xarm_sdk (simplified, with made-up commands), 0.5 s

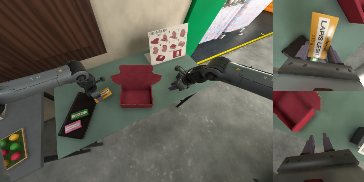R 555 -247 180, 21 31 -93, 83 -56 0, 30. L 508 275 118, 0 0 -100, -81 -59 0, 60. Base. Head 0 62. Camera 224 0 738, 47 0 -88, 0 -100 0
right.set_servo_cartesian([555.1, -247.1, 179.5, 179.9, -22.1, 55.8])
right.set_gripper_position(270)
left.set_servo_cartesian([507.7, 275.2, 118.4, -179.9, 0.2, -53.8])
left.set_gripper_position(543)
base.move(0.0, 0.0, 0.0)
head.move(0.0, 62.0)

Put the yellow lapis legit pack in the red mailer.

right.set_servo_cartesian([555.3, -247.3, 179.5, 179.9, -22.2, 55.8])
left.set_servo_cartesian([508.2, 152.6, 128.2, -180.3, 0.1, -33.5])
left.set_gripper_position(509)
base.move(0.0, 0.1, 0.0)
